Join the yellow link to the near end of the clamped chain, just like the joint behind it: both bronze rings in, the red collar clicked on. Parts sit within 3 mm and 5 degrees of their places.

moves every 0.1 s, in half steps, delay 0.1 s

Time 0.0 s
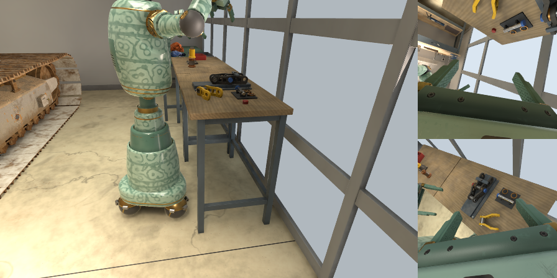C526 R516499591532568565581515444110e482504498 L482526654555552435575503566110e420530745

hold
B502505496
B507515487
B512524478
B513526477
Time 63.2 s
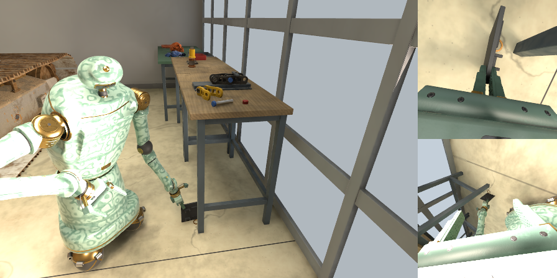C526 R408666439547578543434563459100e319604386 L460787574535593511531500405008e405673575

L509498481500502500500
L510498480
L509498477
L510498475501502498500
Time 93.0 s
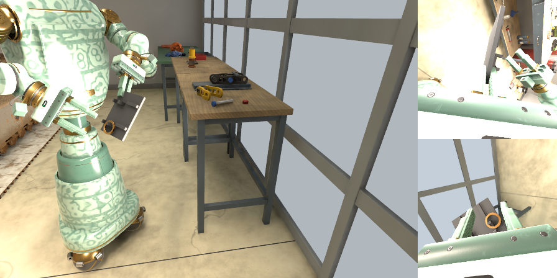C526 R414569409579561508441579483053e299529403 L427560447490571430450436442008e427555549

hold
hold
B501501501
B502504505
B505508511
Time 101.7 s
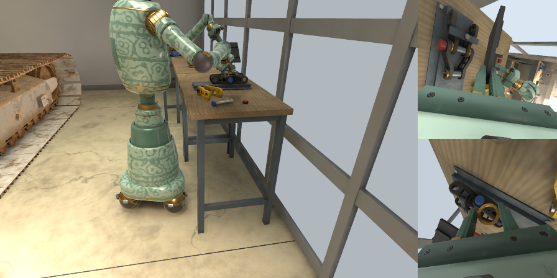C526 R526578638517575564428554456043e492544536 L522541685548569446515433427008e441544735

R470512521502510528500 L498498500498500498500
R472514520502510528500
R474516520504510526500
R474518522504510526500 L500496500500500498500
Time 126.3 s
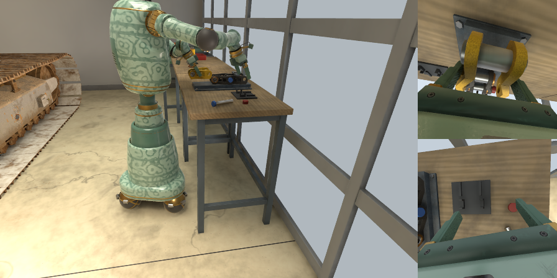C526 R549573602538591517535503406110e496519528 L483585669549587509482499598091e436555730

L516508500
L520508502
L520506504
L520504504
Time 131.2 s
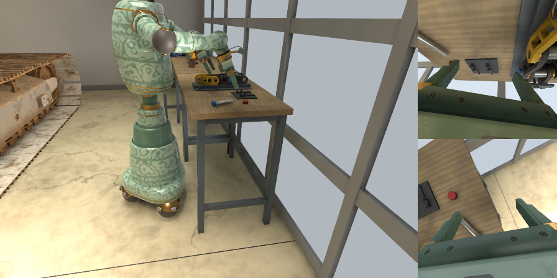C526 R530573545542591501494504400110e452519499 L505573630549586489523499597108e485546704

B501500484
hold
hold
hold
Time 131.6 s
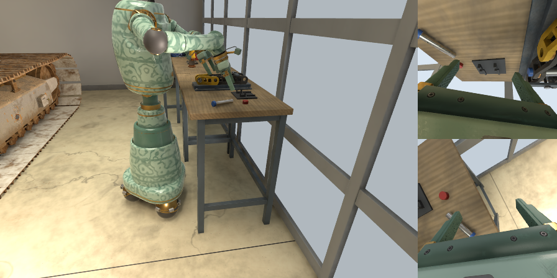C526 R527573542542591500491503400110e448519497 L505573627549586488526499597108e488546702

hold
R497502508500492500460 L509500491499506498460
R495506518501484497460 L522502480499512498460
R492512533501478497460 L543506461496516497460
R489516546500472496465 L561510443496520497486
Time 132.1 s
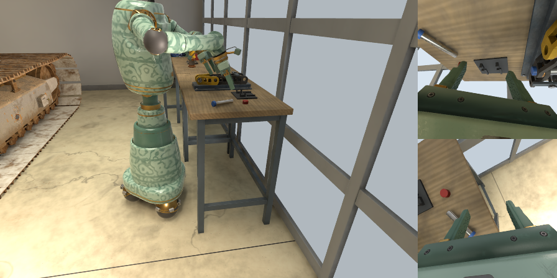C526 R527574544543590503499504400055e448520497 L508574624549586484531500595056e487547701

R486522558500468496500 L580514427496524496500
R485528565502466495500 L591514417495526494500
R485530570501466493500 L595518413494526492500
R483532569501468493500 L595522413494524492500
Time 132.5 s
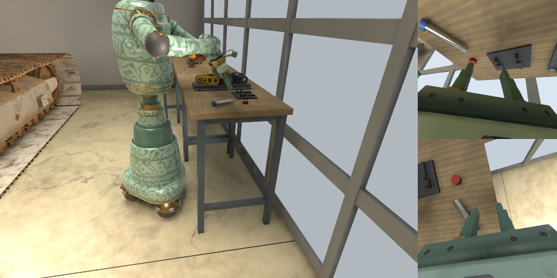C526 R524579557544589513522504403035e450524499 L526577609548584474547501588054e489546691

R483532569501468493500 L596528414494524492500
R484534566500468491500 L591532417493524490500
R486534558502470490500 L580538427493524490500
R488532548502472490500 L565546441493522490500
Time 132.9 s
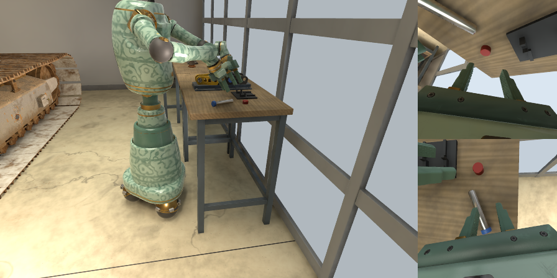C526 R521587571544586524545502411035e453529502 L545584591547580463561501579054e490541675

R493526530501480493500 L541550462496516491500
R495522516500486496500 L522548480496510493500
R496512506 L508532494
hold
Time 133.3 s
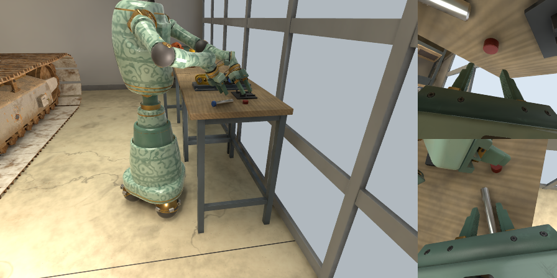C526 R519592577545584530556500417035e453532503 L553595584546577456569500572054e488542667

R500498500
hold
hold
hold
R501514497 L496518502500502500500
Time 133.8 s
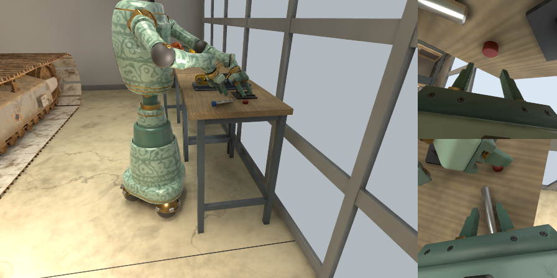C526 R520592577545584531556500417035e453532503 L553595584546577455569500572054e488542667

R502528495 L492536502
R501536493502502499500 L492542502
R500536496 L496536502
R501532497e503508505 L498522501
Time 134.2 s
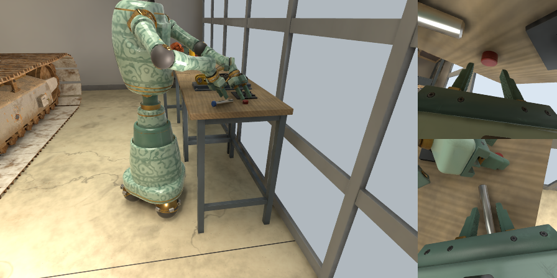C526 R520598576545584531556501417035e452535504 L552602584546577455570500571054e486544666

R500528500
R500516500
hold
hold
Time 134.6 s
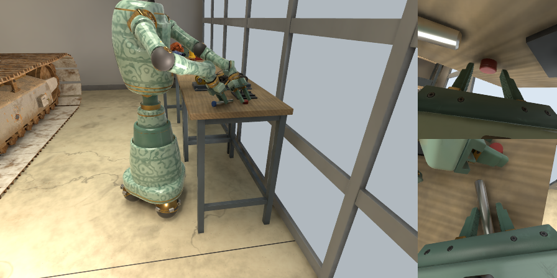C526 R520603576545584531556501417035e452536505 L552604584546577455570500571054e485545665

L500504500
L500510500
hold
hold
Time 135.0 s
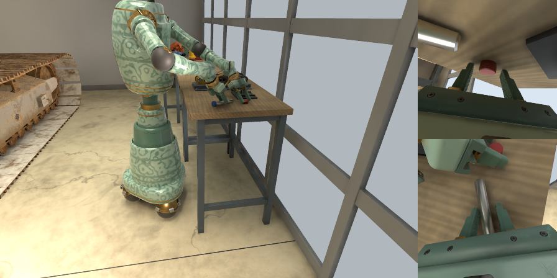C526 R520603576545584531556501417035e452536505 L552605584546577455570500571054e485545664

hold
R495504503
R489508505497500499500
R489508505
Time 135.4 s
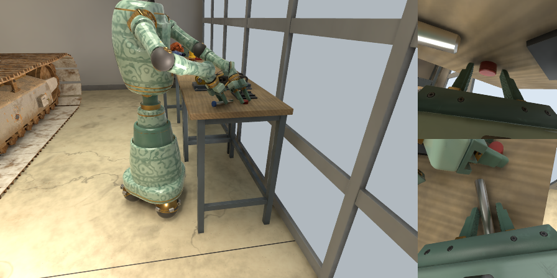C526 R519604576545584531556500417035e452536505 L552606584546577455570500571054e485545664

R492508502
hold
R497502499500498500500
hold
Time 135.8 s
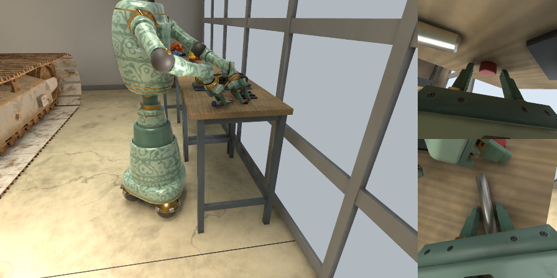C526 R518605576545584530556499417035e452537505 L552606584546577455570500571054e485545664

hold
R498498501500500500465 L498500501498498501460
L498500501498498501460
L500498500500500500460
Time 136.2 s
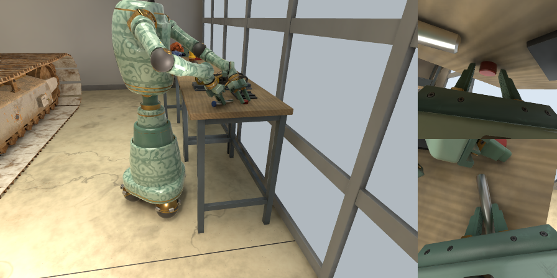C526 R518605576545584530557499418021e452537505 L552606584546576455569501572032e485545665

L500498500500500500490
R500496500 L498494501500500500490
R500482500 L498474501499498503490
R498464501 L496450506494494505500
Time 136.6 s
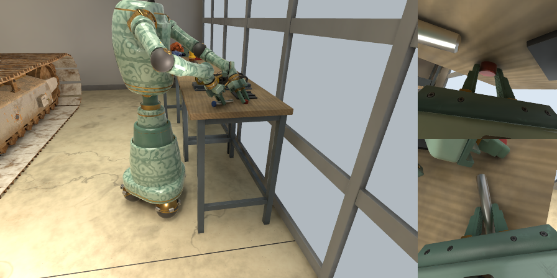C526 R518605576545584530557500418021e452537505 L552604584546577455569501572032e485545665

R497448504500496500500 L490428521486484512500
R497442508498492501500 L481416538477472520500
R497448517496484502500 L471422563469464529500
R496458524496480502500 L465436582466460535500
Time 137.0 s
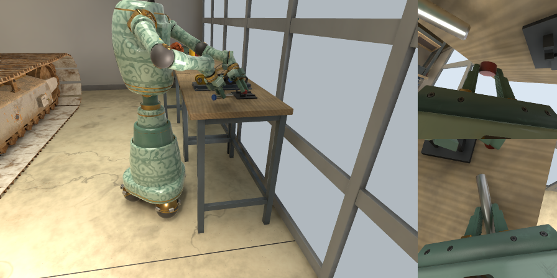C526 R518594577542585532561499421021e453532503 L549588592544576452553521582032e488546681

R497466535497476504500 L459448596464458536500
R498470541497474504500 L454458605467458537500
R496476546498472501500 L452468611468458538500
R495480549498472501500 L451474613468460538500
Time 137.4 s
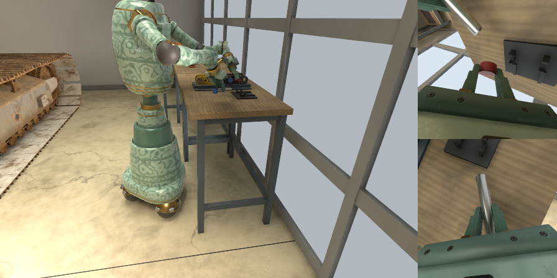C526 R517589584535586536573499432021e457530505 L541579611541574447523548585032e485550699

R494482552499472503500 L450480614469460537500e445516610
R496482555499474503500 L450484614469462537500e437508607
R495486558500474500500 L450488614470462539500e431498608
R496488560500472500500 L449490617470464539500
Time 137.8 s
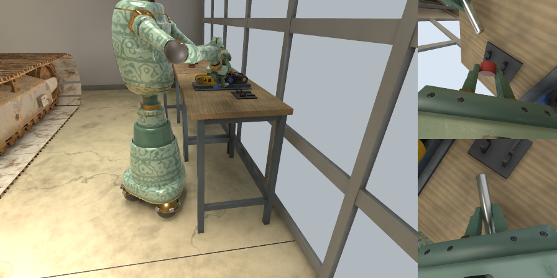C526 R517586597524587542587500450021e467530512 L529574638537572441479568570032e471553728

R494488561501470502500 L449494617471464541500
R495490563503470501500 L449496617471464541500
R496492564502470499500 L449500617472462543500
R494494565502470499500 L448502615473462545500
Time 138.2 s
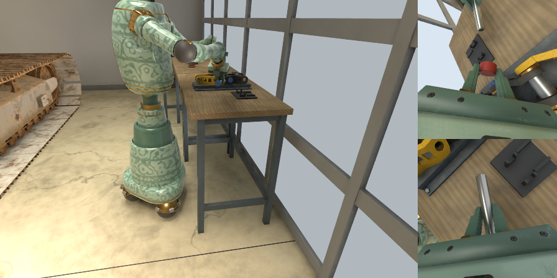C526 R516585611513587548596501471021e476530521 L518573662533569436443569545032e452545750

R494494565504470500500 L450506612471462546500
R494496565506468499500 L452510606471462546500
R494500563506468499500 L455512598474464546500
R494504561506468499500 L460516587474464546500
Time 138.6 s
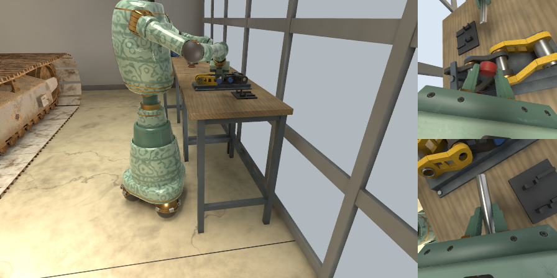C526 R515585625502585552600502494021e482532532 L508575684529567431415550513032e435526764

R495510554508470498500 L469524569476464546500
R494514546508474498500 L476530550478468542500
R493520535506480499500 L484534521483476533500
R495522525504486500500 L493536499489484523500
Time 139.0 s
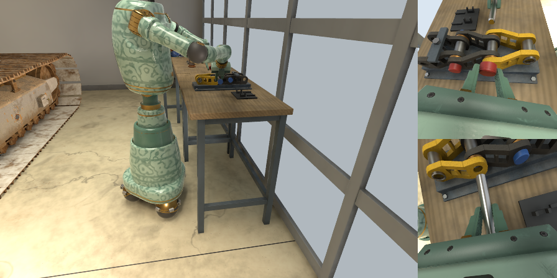C526 R514588634493583556599501512021e485534539 L503580695526564428404525488032e431516766

R497514513502492499500 L496524493495492512500
hold
hold
hold
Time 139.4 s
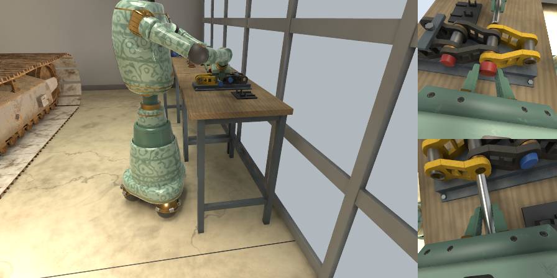C526 R514591637490582556598500517021e486536543 L503584694525563427403517482032e431520766

R499496498
hold
R499496498
R499496498
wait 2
R498504505503500501500
R496510511505500502500
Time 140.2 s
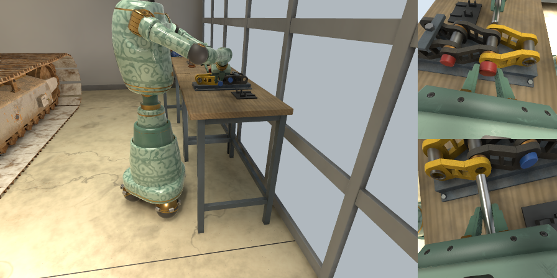C526 R514590637490582556599500517021e486536543 L503584694525563427403517482032e431520766

R496512515
R496508515503498501500
R495504518
R496498520
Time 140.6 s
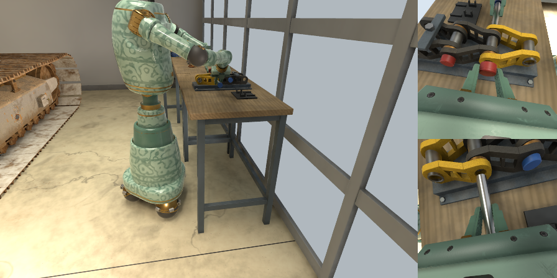C526 R513593640488581558598501518021e486538546 L503584694525563427403518482032e431520766

R496496520
R496496520
R493496521
R494496523
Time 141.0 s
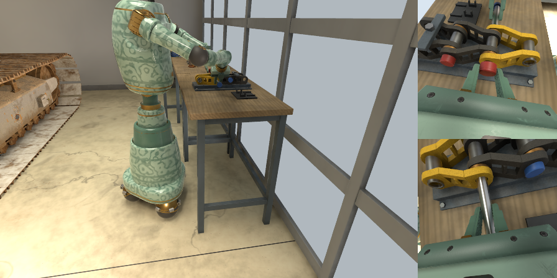C526 R513593644489581558598501518021e487539550 L503584694525563427403517482032e431520766

R492496529
R493496535
R493496535
R492496529
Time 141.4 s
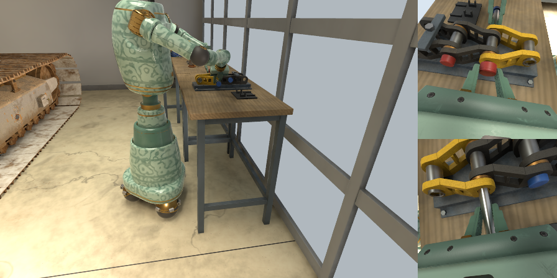C526 R512593651488581558598501518021e488539555 L503584694525563427403517482032e431520766

R495496516
R498496505
hold
hold
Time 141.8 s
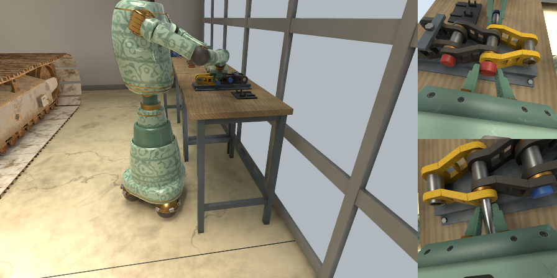C526 R511593654489581558598501518021e488539557 L503584694525563427403518482032e431520766

R497498499500500500523
hold
hold
hold
hold
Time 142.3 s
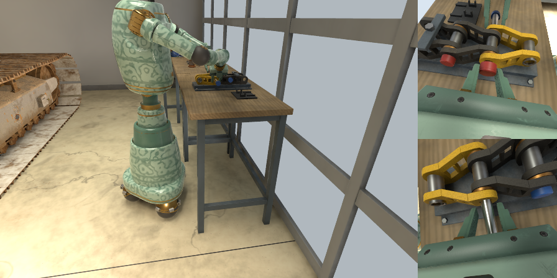C526 R511593654488581558598501518044e488539557 L503584694525563427403518482032e431520766

hold
R500500496
R505500478
R507500456
R510502435502502499500
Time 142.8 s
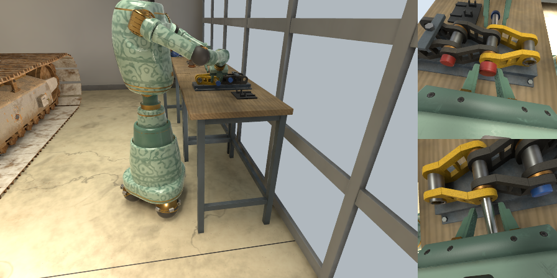C526 R511593651488581558598501518044e488539553 L503584694525563427403518482032e431520766

R512502425
R511502432
R508500449
R504500471
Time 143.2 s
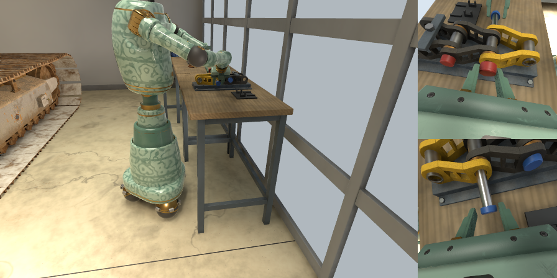C526 R514594637490580559599500517044e484538542 L503584694525563427403518482032e431520766

hold
hold
R500500500
R500500500500500500468
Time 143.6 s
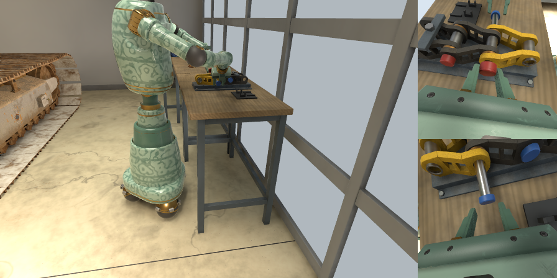C526 R514594635489580559598501517044e484538541 L503584694525563427403518482032e431520766

hold
hold
hold
R498500501
R498500510
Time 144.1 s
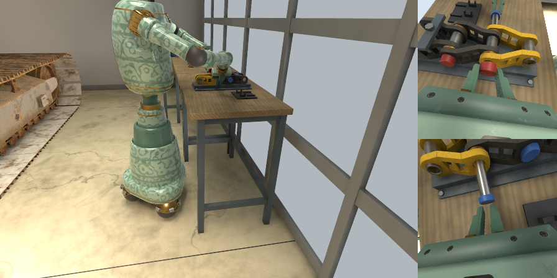C526 R514594635489580559598501517012e484538541 L503584694525563427403518482032e431520766

R496500520498500501500
R495500529
R492498538
R493498539
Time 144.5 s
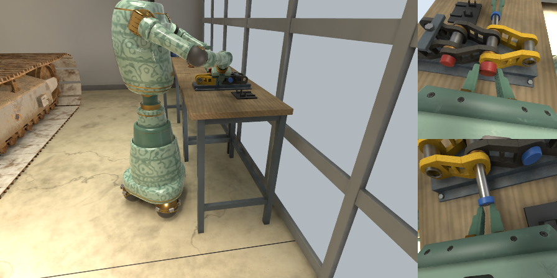C526 R514594638489581558598501517012e485538544 L503584694525563427403518482032e431520766

R492498542
R492498542
R493498539
R493498535
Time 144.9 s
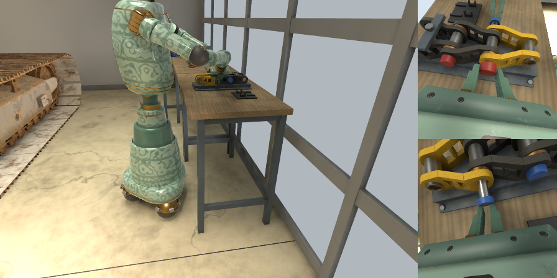C526 R512594647489581558598501517012e487539552 L503584694525563427403518482032e431520766

R493498530
R494498523
R495498518
R498500510
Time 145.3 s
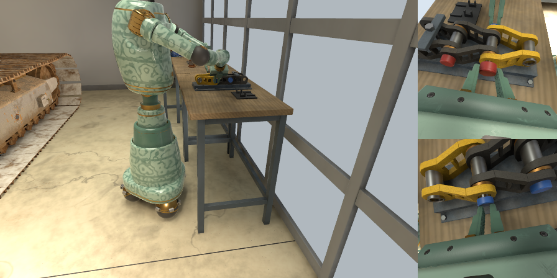C526 R511594653489581558598501517012e488539556 L503584694525563427403518482032e431520766

hold
hold
hold
L501518502501500502500
L503538501
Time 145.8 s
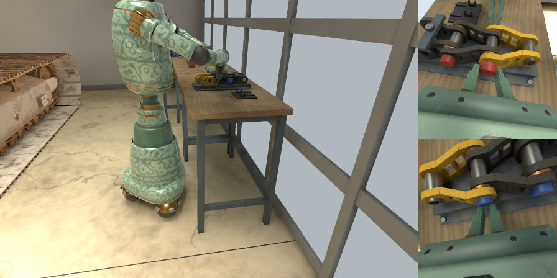C526 R511594653489581558598501517012e488539557 L503584694525563427403518482032e431520766

L505544497503500501500
L504538494
L504522489
L504508485
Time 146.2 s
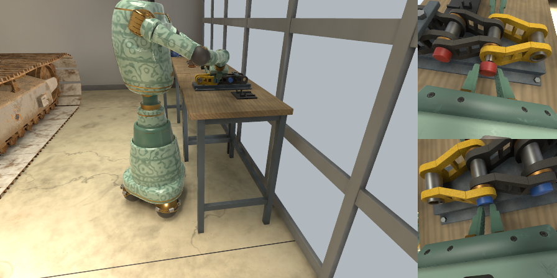C526 R511594653489581558598501517012e488539557 L504593693524564428403517482032e432529763

L503500483
L501498484
R496498506 L503498483
R495498509 L503500483
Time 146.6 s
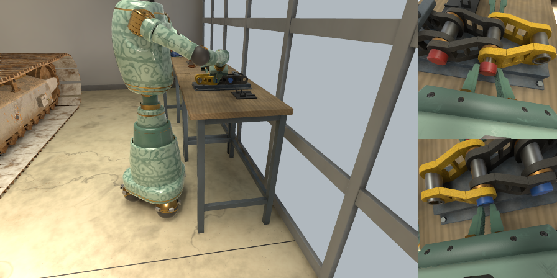C526 R511594653489581558599501517012e488539557 L504594690525565428403517482032e433531763

R496498515 L502500486
R495498521 L503500483
R493498521503498501500 L503500483
hold
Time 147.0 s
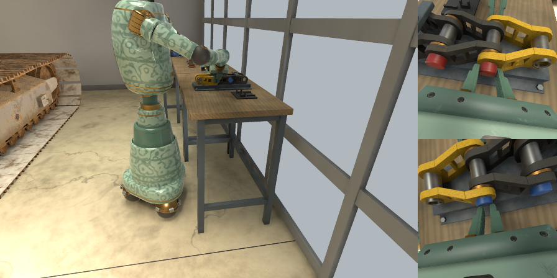C526 R512594653489582557599501517012e489538558 L504593689524566429403517482032e434531762

hold
R493498512 L502500490
R496498504 L502500495
R498500496 L500500500
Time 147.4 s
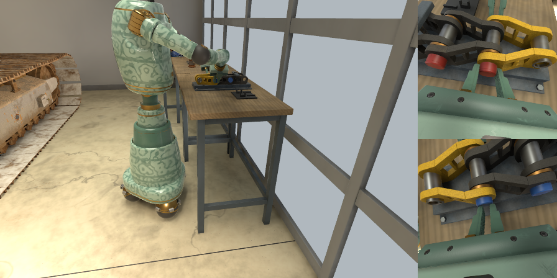C526 R511594653489582557598501517012e488539557 L504593689524565428403517482032e434531762

R502500490 L500500504
R504500489
hold
hold
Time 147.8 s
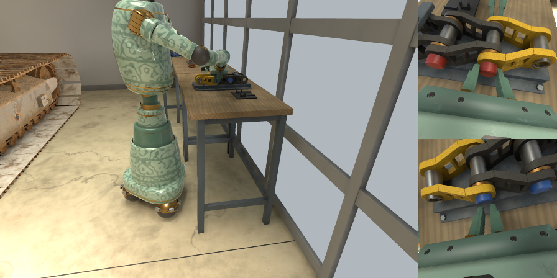C526 R512594652488581558598501518012e488539556 L504593689524564428403517482032e433532762

hold
L500500500
hold
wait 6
R498498501500500500538 L500500500500500500516
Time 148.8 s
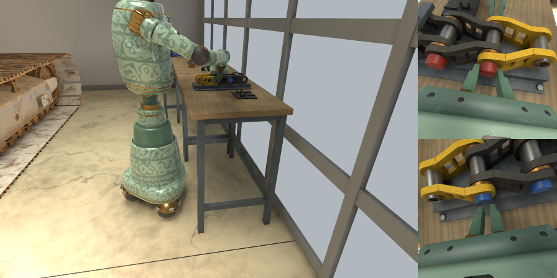C526 R512594652488581558598501518012e488539556 L504593689524564428403517482032e433532762

hold
L499498498
R499500498
R500496496 L497496504
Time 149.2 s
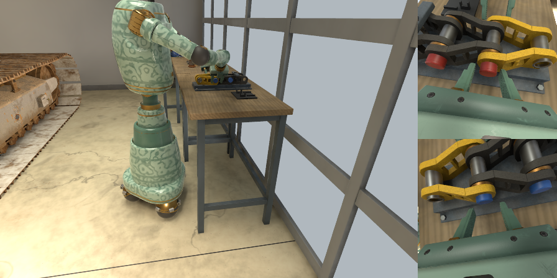C526 R512594652488581558598501518050e488539556 L505593689524564428403517482048e433532762

R500482482 L492484520
R500466469 L485468537
R494450456 L475450544
R484442450 L467442541500500500500
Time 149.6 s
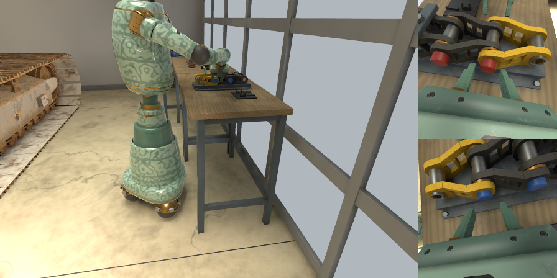C526 R512590649489581558598501518050e488537552 L503590693525565428403517482048e432526764

R480444454 L464444531
R476452465 L468450520
R478462473 L474460515e496422497
R480472478 L479468512e487450497
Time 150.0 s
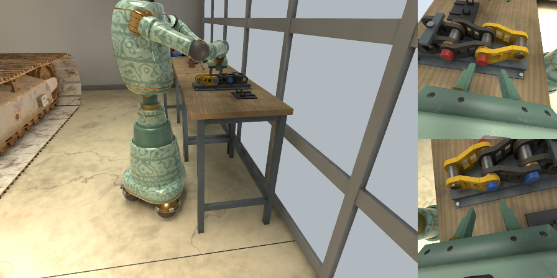C526 R508579639489581558598501517050e487531541 L496579699525565428403517482048e430502767

R488484490 L486482507e490476498
Le497494499
hold
R500498500
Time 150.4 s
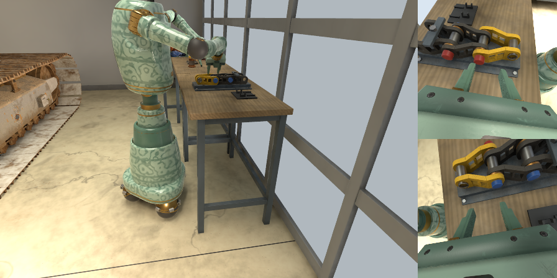C526 R506575637488581558598501518050e486529538 L493575701525565428403517482048e429495767

hold
hold
hold
hold
